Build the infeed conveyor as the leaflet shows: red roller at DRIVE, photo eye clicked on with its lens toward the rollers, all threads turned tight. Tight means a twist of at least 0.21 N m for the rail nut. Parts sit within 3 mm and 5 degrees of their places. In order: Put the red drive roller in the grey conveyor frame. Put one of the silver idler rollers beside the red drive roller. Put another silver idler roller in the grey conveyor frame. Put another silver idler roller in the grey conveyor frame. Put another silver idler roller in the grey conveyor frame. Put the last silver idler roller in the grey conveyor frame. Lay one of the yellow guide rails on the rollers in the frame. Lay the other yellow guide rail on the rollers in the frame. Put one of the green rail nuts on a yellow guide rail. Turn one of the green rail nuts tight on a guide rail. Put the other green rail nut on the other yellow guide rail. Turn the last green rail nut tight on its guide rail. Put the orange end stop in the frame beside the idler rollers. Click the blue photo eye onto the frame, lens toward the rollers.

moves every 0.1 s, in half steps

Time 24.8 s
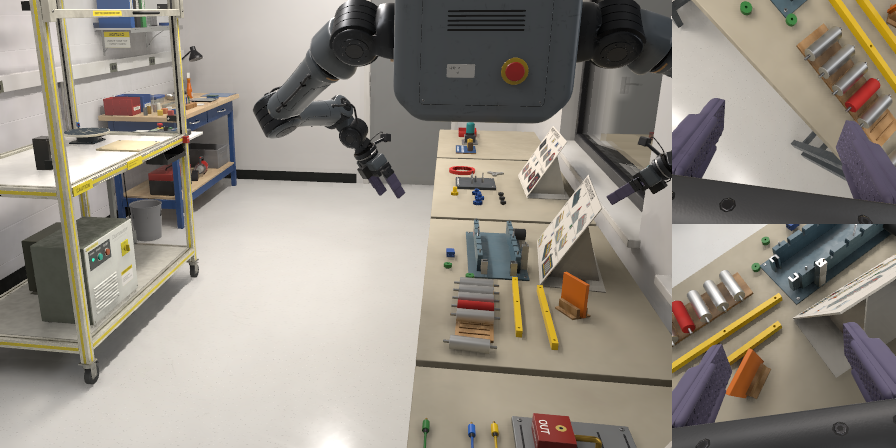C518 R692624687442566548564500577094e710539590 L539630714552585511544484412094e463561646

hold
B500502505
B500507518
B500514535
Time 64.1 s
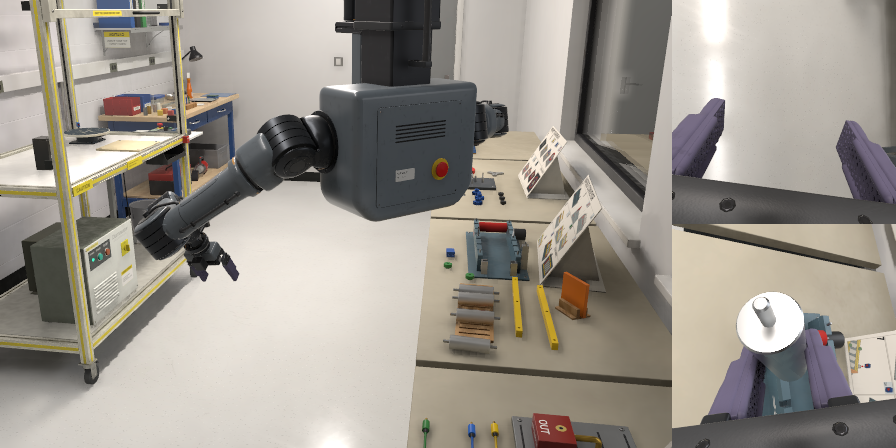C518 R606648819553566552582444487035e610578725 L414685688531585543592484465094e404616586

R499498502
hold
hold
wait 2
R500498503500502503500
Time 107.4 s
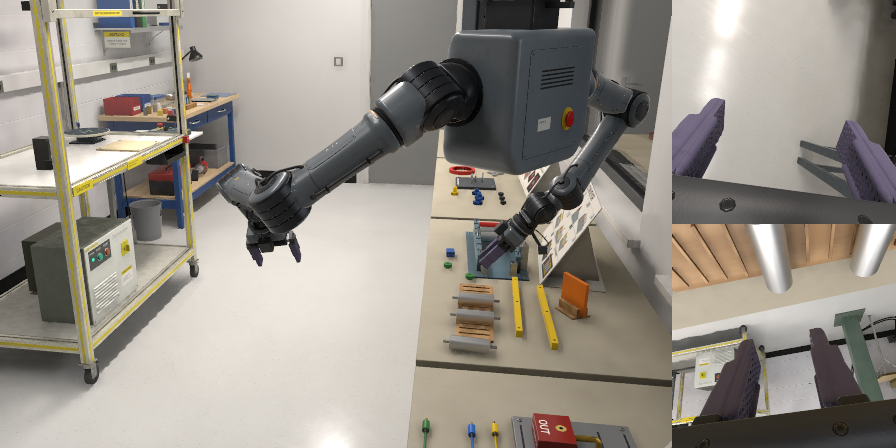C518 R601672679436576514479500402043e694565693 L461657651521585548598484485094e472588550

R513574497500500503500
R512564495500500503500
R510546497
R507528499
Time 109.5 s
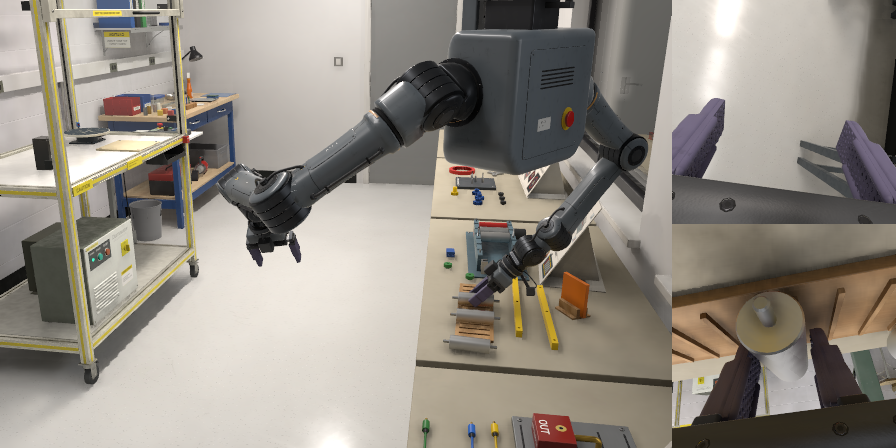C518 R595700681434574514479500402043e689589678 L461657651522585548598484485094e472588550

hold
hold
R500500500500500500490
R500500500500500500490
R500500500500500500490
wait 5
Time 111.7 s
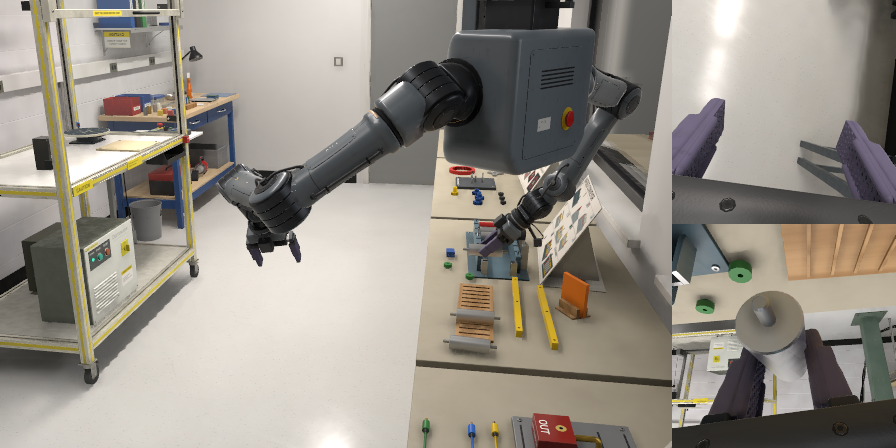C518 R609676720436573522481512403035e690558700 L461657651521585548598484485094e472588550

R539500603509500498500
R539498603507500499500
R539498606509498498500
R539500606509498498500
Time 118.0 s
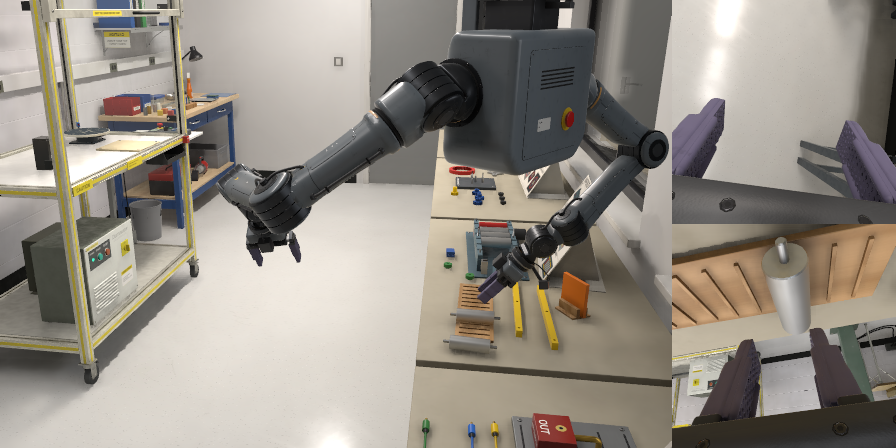C518 R596685655438577515478501402043e696586666 L461657651521585548598484485094e472588550

R495518478497500500500
R498510491
hold
hold
hold
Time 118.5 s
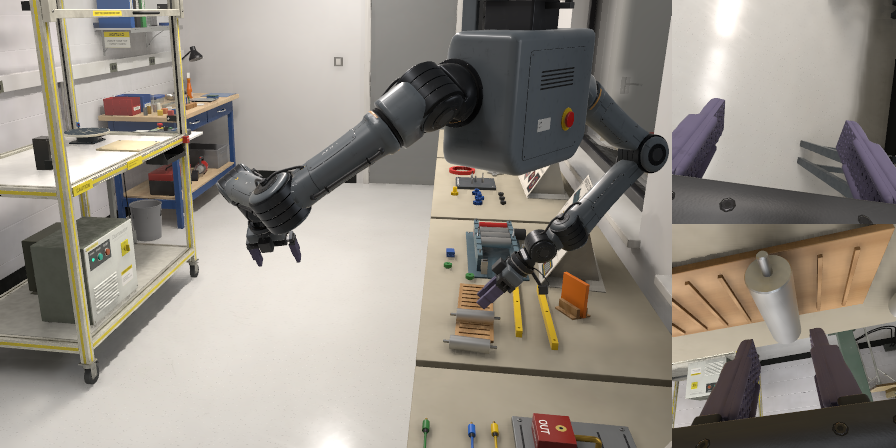C518 R595687652438577514478500402043e695589664 L461657651521585548598484485094e472588550

R494516505500500503500
R485530507
R477536507
R474536503500498500500
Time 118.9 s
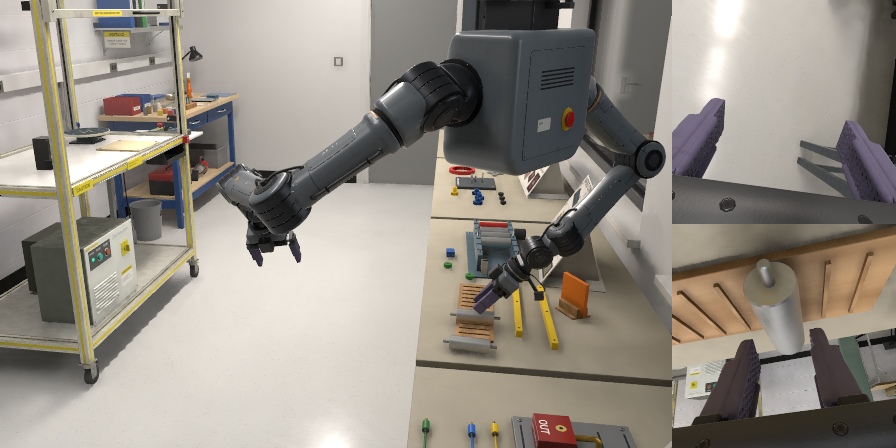C518 R592693653437576514478500402043e692593662 L461657651521585548598484485094e472588550

R477532504
R483526504
R487520503
R491516502
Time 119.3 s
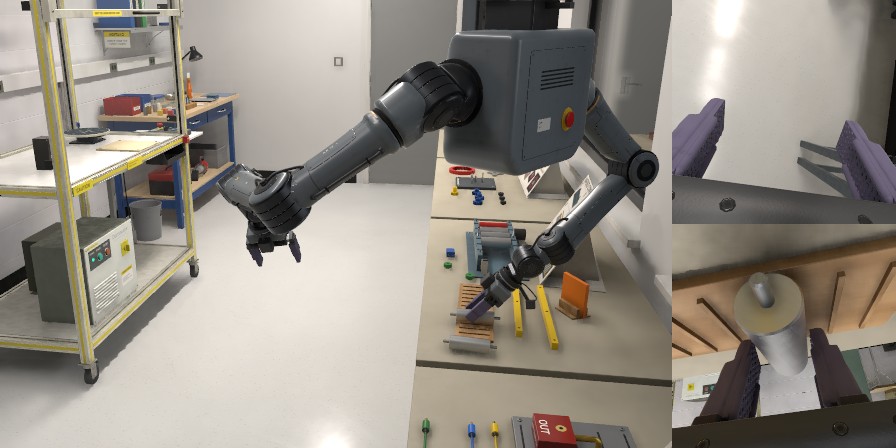C518 R588698654437576514479500402043e688598660 L461657651521585548598484485094e472588550

hold
hold
R500500500500500500460
R500500500500500500460
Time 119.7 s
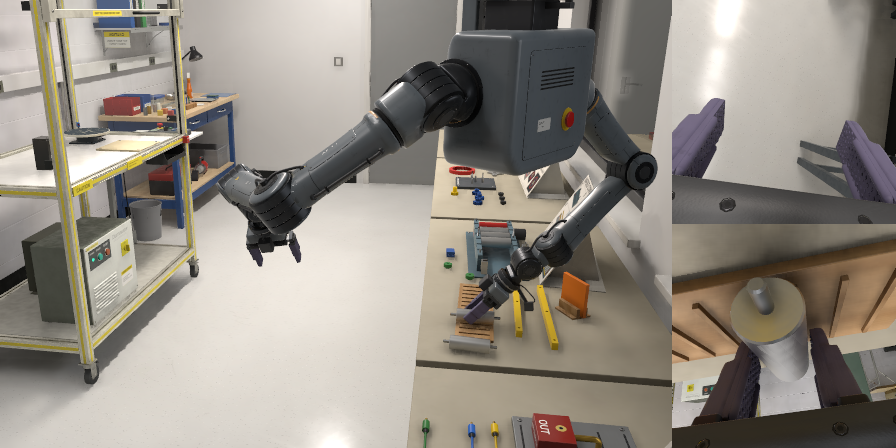C518 R587700654437576514479500402043e688598660 L461657651522585548598484485094e472588550

R500500500500500500460
hold
R500500500500500500490
R500500500500500500490
R500500500500500500490
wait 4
R500478500
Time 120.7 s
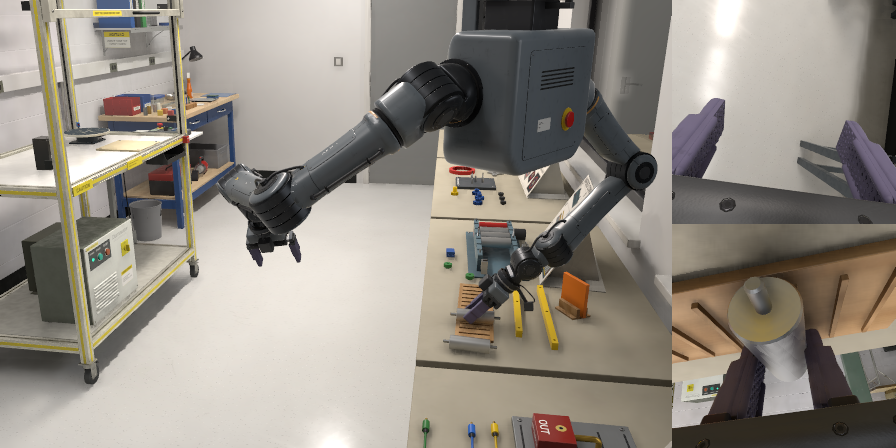C518 R587700654437576514479500402035e688598660 L461657651521585548598484485094e472588550

R501452502
R505434509
R508426519503500500500
R512422539506500500500
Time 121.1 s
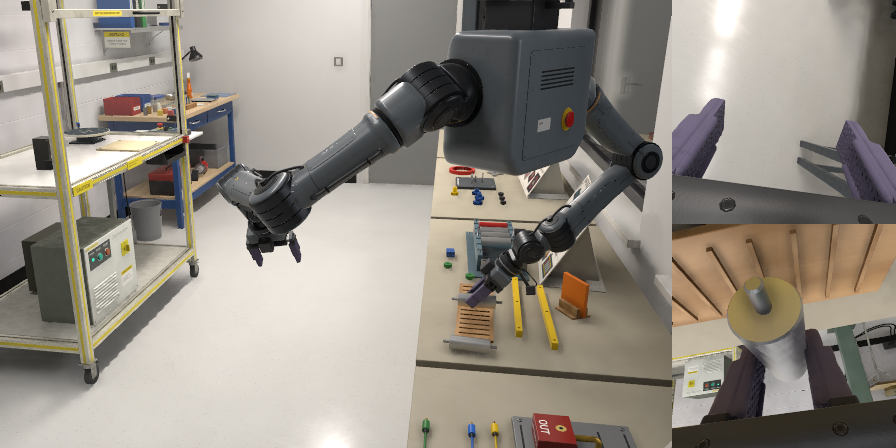C518 R588687656437576514479501402035e693591665 L461657651522585548598484485094e472588550

R520426561507500499500
R528452583509498498500
R535480598509498498500
R538494604507500499500
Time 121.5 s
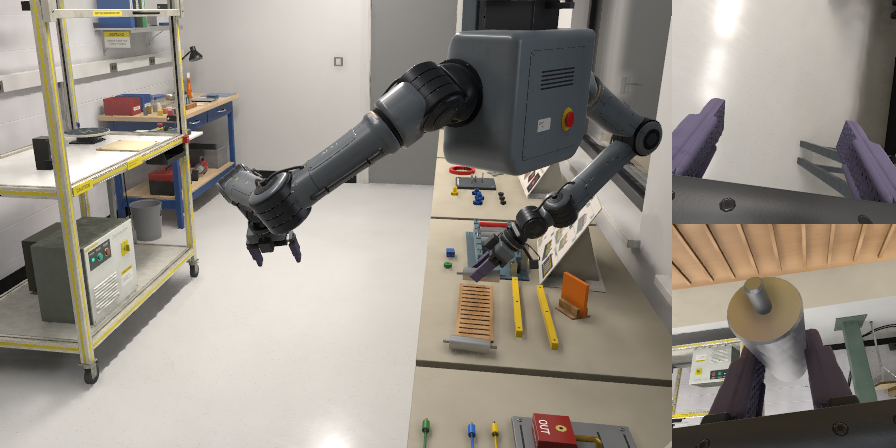C518 R594676673438576518480507402035e696578679 L461657651522585549598484485094e472588550

R538498607507500499500
R538500604507498499500
R539500606507498499500
R539500606507500496500
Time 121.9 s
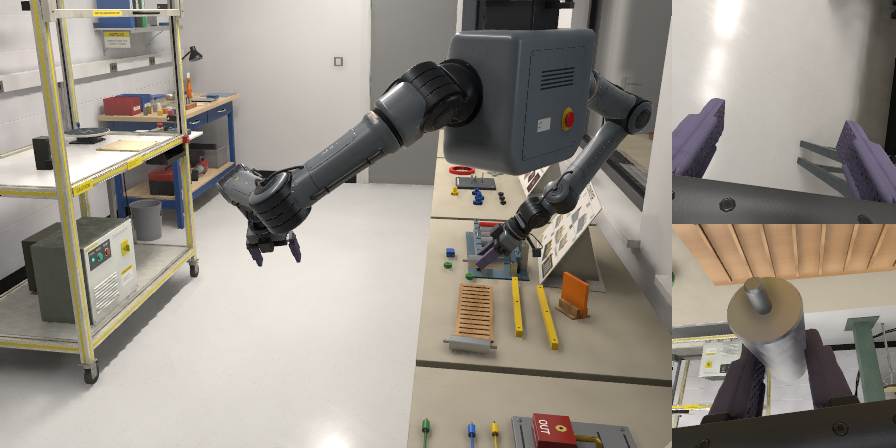C518 R602676696438575521481512403035e694566692 L461657651522585549598484485094e472588550

R538498607507500496500
R536498605507500499500
R538500604507500499500
R541500604509498498500
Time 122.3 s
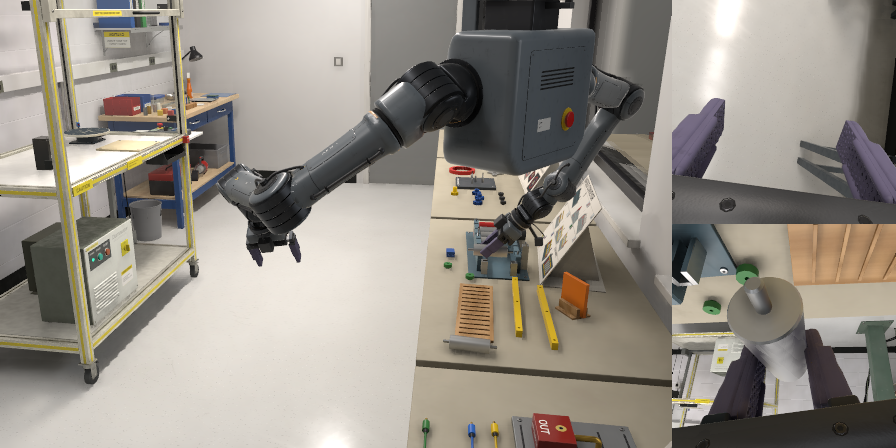C518 R610676717439575525481516403035e691558699 L461657651521585549598484485094e472588550

R539498606507498496500
R539498606506500498500
R539498606507500499500
R538500604509500498500
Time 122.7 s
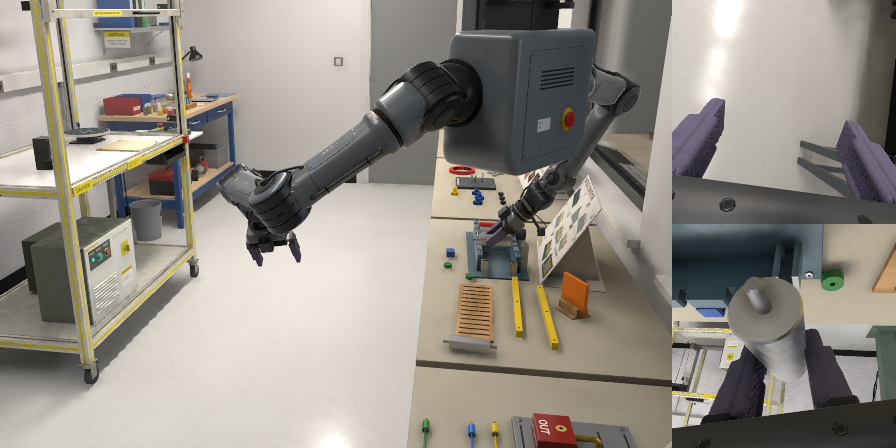C518 R619676743439574528483522404035e689556702 L461657651521585549598484485094e472588550

R538500604507500496500
R537500603506500498500
R534502594507500499500
R526522565506500498500
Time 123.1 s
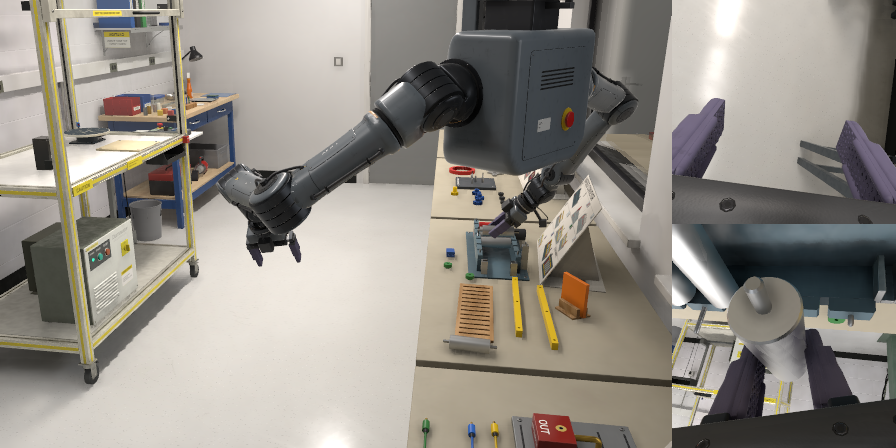C518 R627676765440573532483528405035e688563701 L461657651521585548598484485094e472588550

R513540534504500499500
R505540512
R501530502
R501514502
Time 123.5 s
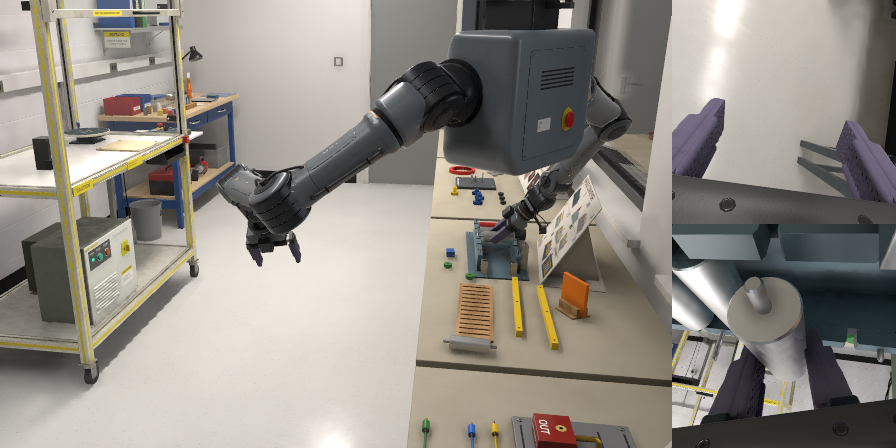C518 R629684770440573533483529406035e685574699 L461657651521585548598484485094e472588550

hold
hold
R498500501499498498500
R496504501499496498500
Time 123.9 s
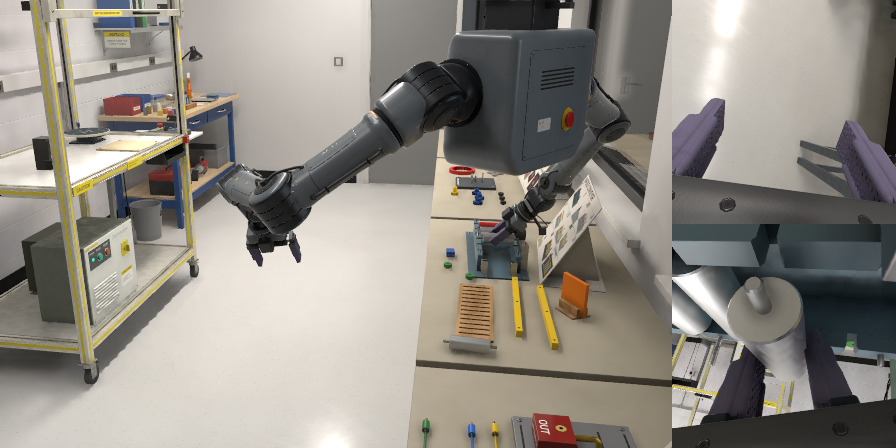C518 R628685770440574532485529406035e684574699 L461657651522585548598484485094e472588550

R496512501
R499522498
R502526499
R501524502
